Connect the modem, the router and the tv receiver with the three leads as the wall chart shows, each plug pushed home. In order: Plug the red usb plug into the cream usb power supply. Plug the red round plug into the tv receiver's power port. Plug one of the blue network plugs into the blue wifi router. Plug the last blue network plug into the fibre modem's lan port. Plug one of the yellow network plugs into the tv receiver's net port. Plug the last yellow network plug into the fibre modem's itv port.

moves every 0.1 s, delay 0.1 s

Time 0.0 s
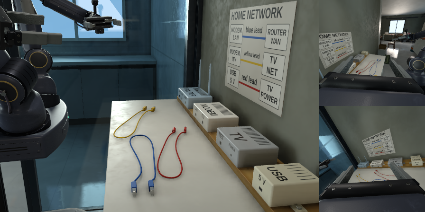C517 R441501400579508561557530423110e350469423 L443499538546507412411508454110e350459570

hold
B500497500
B500490500
B501481500
B502471500
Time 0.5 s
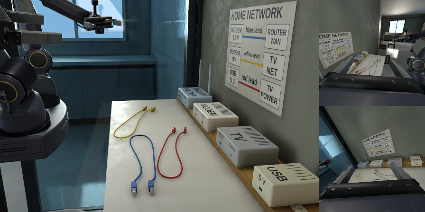C517 R441501399579508561557530423110e351469421 L444499536546507412411508454110e350459568

B502461500
B502451500
B502445500
B503438499
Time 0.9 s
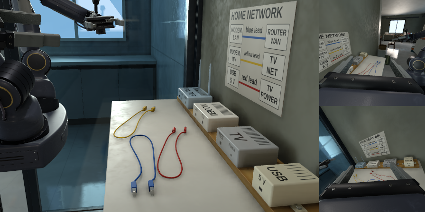C517 R446501382579508561556530423110e355469407 L448499520546507412411508454110e354459554

B503434499
R500500500 B503429500
B503427500
B503427500
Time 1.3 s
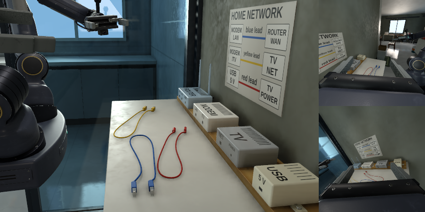C517 R453501355579508561556530423110e362469381 L456499493546507412411508454110e362459528

B503429500
B503429500
B503434499
B502439499
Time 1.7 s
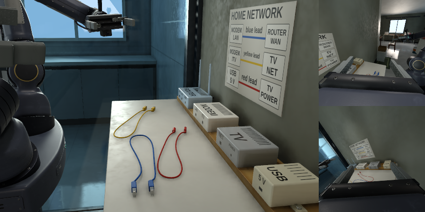C517 R461501327579508561556530423110e370469353 L464499465546507412411508454110e370459500

B502445500
B502453500
B502461500
B501470500
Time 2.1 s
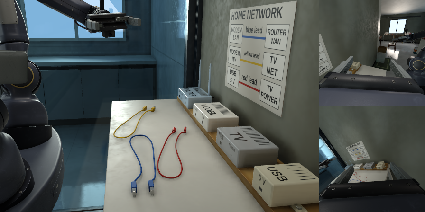C517 R467501306579508561556530423110e376469331 L470499444546507412411508455110e376459478

B501480500
B501491500
hold
hold
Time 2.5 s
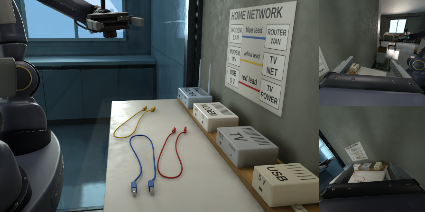C517 R469502299579508561556530423110e379469322 L472499437546507412411508455110e379459469

hold
hold
hold
hold
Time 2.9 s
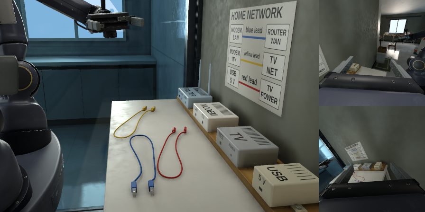C517 R469501299579508561556530423110e379469322 L472499437546507412411508455110e379459469

R509501506500500502460 L505507506504502502460
R519503512499499503460 L510515511509504505460
R525506522498499505460 L515522515513506506460
R525508530498499506460 L516524516515506507500
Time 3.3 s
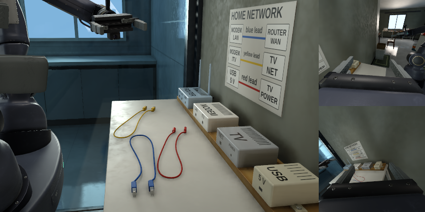C517 R474502303578510562556531423096e381468322 L474503440542516411409508458103e382459471

R521510539498499507460 L517525518515506507460
R519513547498498507460 L517526519516507506460
R515515551498498507500 L516526518516507506460
R512516553498499508500 L516525518516507506460
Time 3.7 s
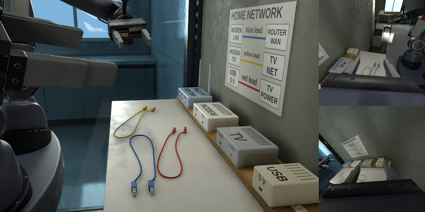C517 R483507319575520563555534424070e382466326 L482513447531538413405508469070e393460476

R509517555498499508500 L516525519516506505460
R507517554498498508500 L516525519516506504500
R505518555498498508500 L516525519517506504469
R504517554499498508500 L516524519517506504500
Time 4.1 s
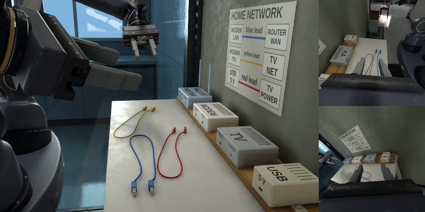C517 R487514342571530564552538424046e378467331 L488524455520559422402506480033e405462481

R502517555499498508500 L516525520517507504500
R502517555499498508500 L516525519517507503500
R501517555498498508500 L516525519517507503500
R500516554498498508500 L516524519517506502500
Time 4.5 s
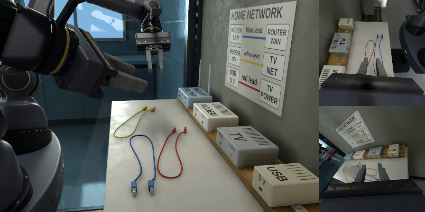C517 R488522364565539565549543424035e378467331 L495534463509577437400504491023e416465482

R499517555499498508500 L516525520517506502500
R498517555499498508500 L516524520517506501500
R498517555499498508500 L516523519517507501500
R498515554499498508500 L516523520517507501500
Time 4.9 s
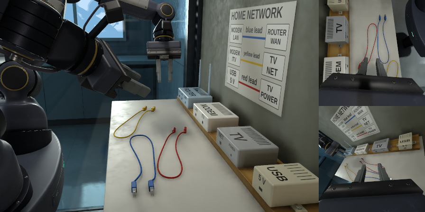C517 R488529387558549565546546424035e388464325 L502545471502590456400503501023e426469482

R497513549500498507500 L514521517515506500500
R497511543500498506500 L512518515513505500500
R496511540500498506500 L512517515511504500500
R496513543500498507500 L515522517509503500500
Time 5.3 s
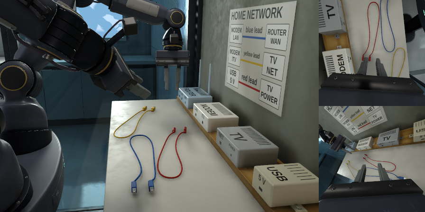C517 R488535406552555566543550425035e410460320 L508553479498597475401501510023e435472480

R496513546500498507500e567501513 L518526518506502499500
R496513546500498506500e560502522 L518528518
R495512544500498506500 L517527518
R496512539500499506500 L515527516501500500500
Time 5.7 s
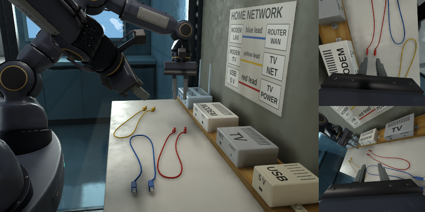C517 R487541424544560567540553425035e436460324 L516564486498598482401500513023e444478480

R496510534500499505500 L513524512
R496508528500499504500 L509521508
R497506523500499503500 L506518506
R498503513 L503511503
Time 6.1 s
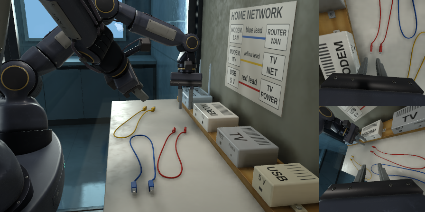C517 R485545438539563567537556426035e452462335 L521574491498598483401500513023e451486482

hold
R499498499500500500500
R499499499
hold
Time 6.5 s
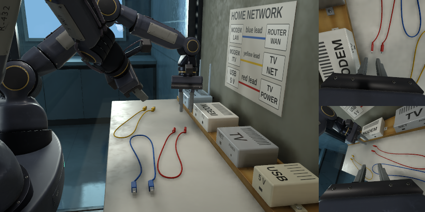C517 R485546440538564567537556426035e455463338 L521576491498599483401500513023e452488483

hold
hold
R499499499
R499498498 L499498499
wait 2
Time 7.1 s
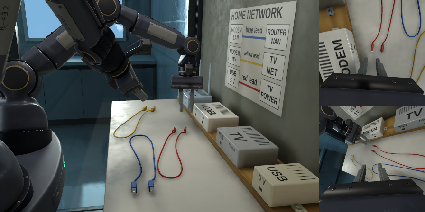C517 R485546440538564567537556426035e454463337 L521576491498599483401500513023e452488483

L499499499
hold
L499504498
L498513496
L498521494
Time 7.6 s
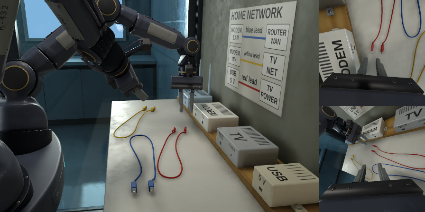C517 R485545440538564567537556426035e454463337 L521577491498599483401500513023e452488483

L499524494
L499522495
L499520496
L499516497
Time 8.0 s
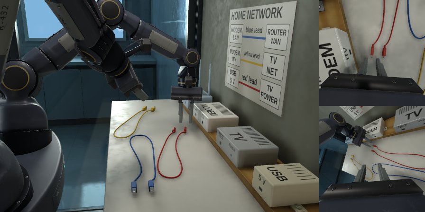C517 R485545440538564567537556426035e454463337 L521586489498599483401500513023e455491483

L499513498
L499508499
hold
L499500499
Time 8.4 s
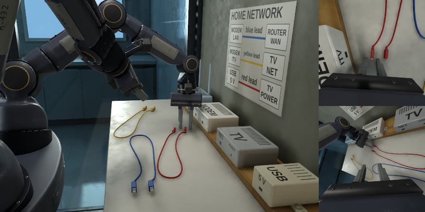C517 R485545440538564567537556426035e454463337 L521591488498599483401500513023e456493483

L499499499500500500476
hold
hold
hold
hold
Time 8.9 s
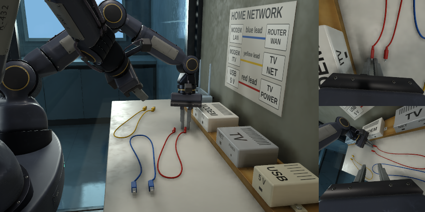C517 R485545440538564567537556426035e454463337 L521591488498599483401500513004e456493483

hold
hold
hold
R500502501 L498492498500502498500
R501504503 L497485496499504496500
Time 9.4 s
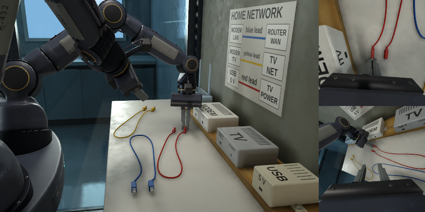C517 R485545440538564567537556426035e454463337 L521591488498599483401500513003e456493483

R501505504 L497482494499508493500
R501506504 L496485493498511490500
R502507504 L495486492498513487500
R502507505 L494488491497513487500
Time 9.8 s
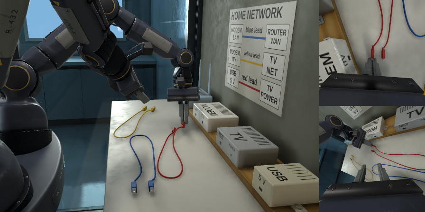C517 R486548442538564567537556426035e457464339 L520585486507598481404512525003e451487484

R502507505 L493488489496514487500
R502508505 L493490489495514487500
R503509506 L492490488494513487500
R503509507 L492490488494513488500
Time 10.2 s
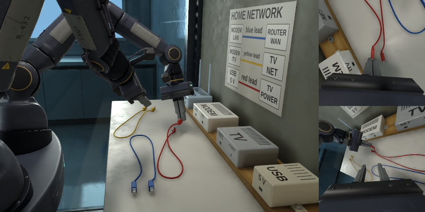C517 R487551444538564567537556426035e462466342 L517581482520594473414531541003e441482489

R504509507 L492491487493514489500
R504510507 L491492486492514489500
R504511507 L490492486492513489500
R504510507 L490491486492513489500
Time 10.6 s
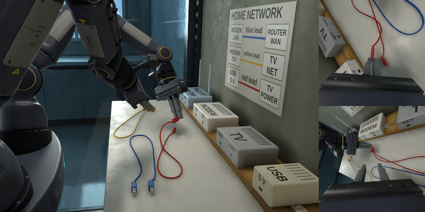C517 R489556448538564567537556426035e468470346 L514578477529587459430548552003e434482496

R504509507 L490492486491514490500
R503509507 L490493486490514491500
R503509507 L489493485489514491500
R503508506 L488493485489513492500e491517519
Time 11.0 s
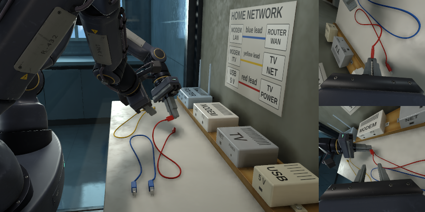C517 R491560451538564567537556426035e473474350 L510575471530576443448564557003e428485503

R503507505 L488493485489513492500e493518518
R503507505 L488493485489514493500e496519517
R503506505 L488493485489514493500
R504507506 L489494487489513494500
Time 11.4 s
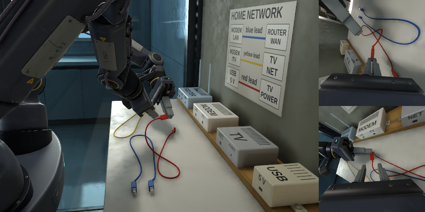C517 R493563454538564567537556426035e476477353 L505572465525563426467577554003e425492510

R506511511 L492496491492508497500
R509516517
R509516516
R507512513
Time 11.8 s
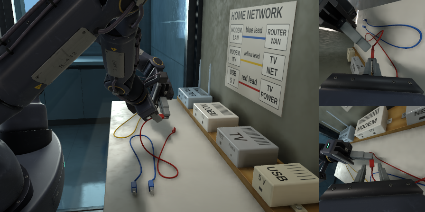C517 R496569459538564567537556425035e481482358 L503571463520555419475583550003e425497514

R504506507
hold
hold
hold
hold
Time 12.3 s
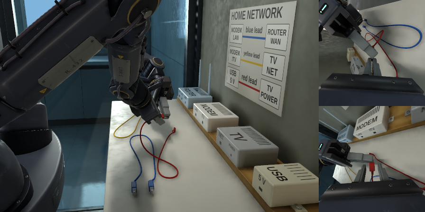C517 R497571462538564567537556426035e484486361 L503571463520555419475583550003e425497514

R500499499500499500492
R500499499500498500466
hold
R500499498
hold
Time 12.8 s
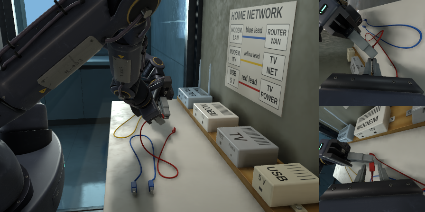C517 R498571462537564567538556426028e484486361 L503571463520555419475583550003e425497514

hold
L499499499
L499499499500500499514
hold
hold
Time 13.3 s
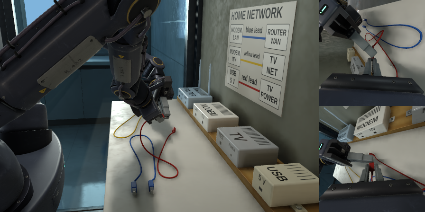C517 R498571462537564567538556426015e484486361 L503571463521555419475583550003e424497514

hold
R499499498 L499498500501500500507
R498500490499501499500 L498496502
R498500480497502499500 L498494505501500501500
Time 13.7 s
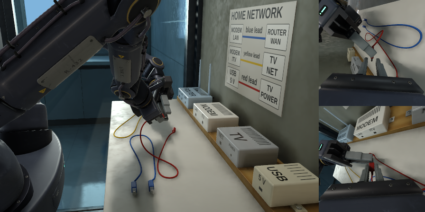C517 R498571462537564567538556426015e483486360 L503571463521555419475583550024e424497514

R501501470495503498500 L498493506503500503500
R505501462494504498500 L498493506505500504500
R510502455493504498500 L497493504506500504500
R515503449492505497500 L497492504507499505500
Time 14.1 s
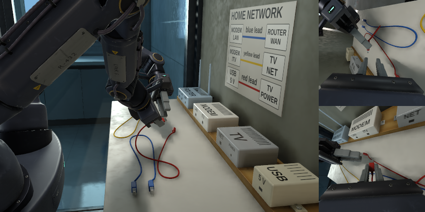C517 R498572451541567562536550422015e481482355 L502569465519559421473580553024e424494512

R518504445490505497500 L498491502507499505500
R520504443490506497500 L498491501507499505500
R521504443490506497500 L498491499506500505500
R522504444490505497500 L499492498506500505500
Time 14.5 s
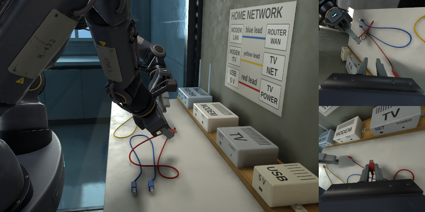C517 R506573430548572550532539414015e475475345 L502565467516567427467573560024e424488508

R525505444490505497500 L499492498506500505500
R525505446490506497500 L499492497506500505500
R527506447490506497500 L499492496506500505500
R529506447490506497500 L500492495506499506500
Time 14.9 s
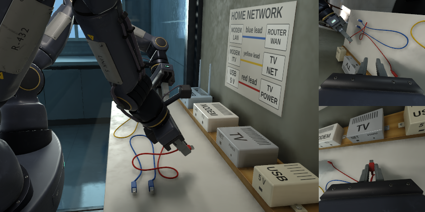C517 R515575407554576536527525407015e469471337 L501562466510574433462565566024e425484504

R529507451491505497500 L499493495506499506500
R530507455491505497500 L499493495505500505500
R529507462491505497500 L499493495505500505500
R528508468492504497500 L500493495505500506500
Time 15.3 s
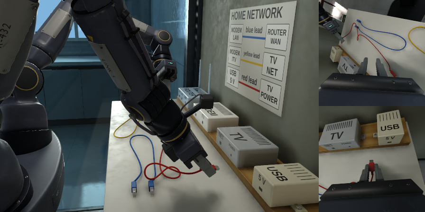C517 R528578387559578522521512403015e467471333 L501560464505579439456556570024e427481499

R526508476494504498500 L500494495505500505500
R524507483495503498500e511507508 L499495495505500504500
R520507491 L499497497
R516506496498501499500 L499498499501500501500
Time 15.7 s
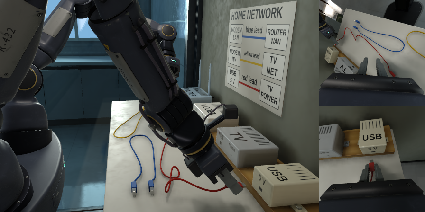C517 R539582377562577511515502401015e471474335 L502557463499584445452548574024e429479496

R508503498
R502500500
hold
hold
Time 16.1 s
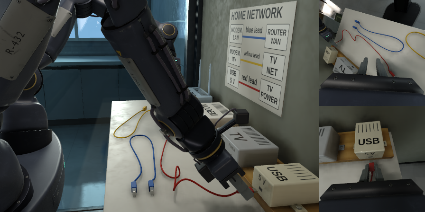C517 R543584376563577509515500401015e474476336 L502557462498584446452547574024e429479496

hold
hold
hold
R499499500
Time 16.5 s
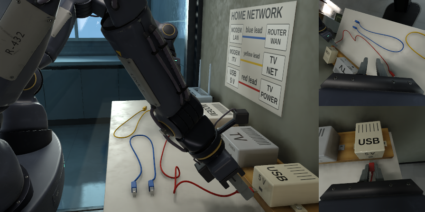C517 R543584376563577509515500401015e474476336 L502557462498584446452547574024e429479496

hold
hold
hold
R502499501
R506499502
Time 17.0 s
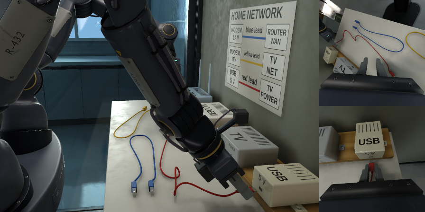C517 R543584376563577509515500401015e474476336 L502557462498584446452547574024e429479496

R507499501
R506499501
R506499501500499499500
R506499501
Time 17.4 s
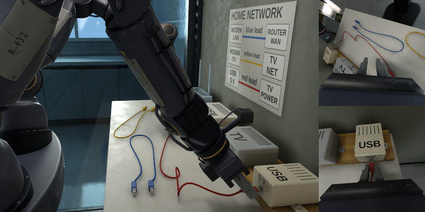C517 R546583377563577509515500401015e474476338 L502557462498584446452547574024e429479496

R508499501
R509499501
R508499501
hold
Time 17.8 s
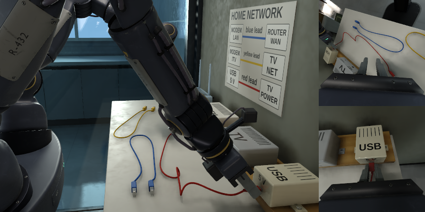C517 R548583377563577510515500401015e475477338 L501557462498584446452547574024e429479496

R501499500
R498499499
hold
hold
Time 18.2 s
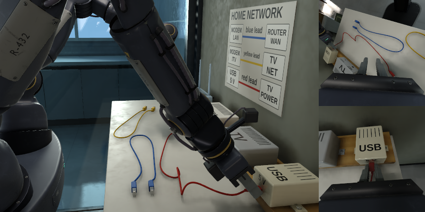C517 R548584377563577510515500401015e475477338 L502557462498584446452547574024e430479496

hold
R498499500
R498499500500500500517 L499500499500501501506
L499502500501507502500
R499499500 L499504501502515503500
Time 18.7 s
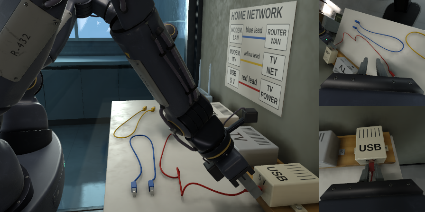C517 R548584377563577510515500401015e475477338 L502557462498584446452547574024e430479496

L498505502502519504500
L498505502503519505500
L499505503503519505500
L499505503503520504500
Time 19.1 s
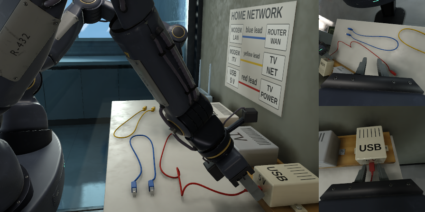C517 R548583377563577510515500401032e475477338 L501559463481585451468542585030e438484495

R498498499 L499505503504520503500
R497496499 L499505503504519503500
R496494499 L499505503504519503500
R496494499 L499505504504520503500
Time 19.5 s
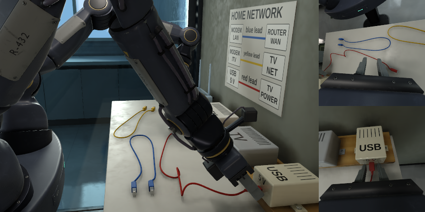C517 R548583377563577510515500401032e475476338 L501561465464586463491537593030e447490492

R496493499 L500505504505520503500
R495493499 L500505504505519503500
R495493499 L500505504505519502500
R495492499 L500505505505519502500
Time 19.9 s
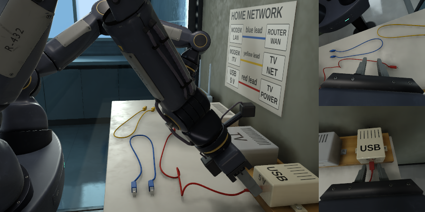C517 R546580377563577510515500401032e472474338 L502564466452586479516531594030e454493487

R495491499 L500505505505519502500
R494492499 L500505505505520501500
R494492499 L501506504505520501500e508505491
R493491499 L501506504505520501500e508505491
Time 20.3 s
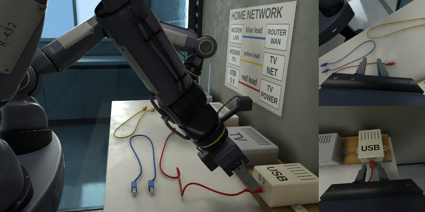C517 R544577376563577510515500401032e469472337 L502566469447585499540526588030e458495482

R494491499 L502505504505519500500e506502491
R494490499 L502505505505519500500
R494491499 L502505504505519499500
R494492499 L502506504505519499500
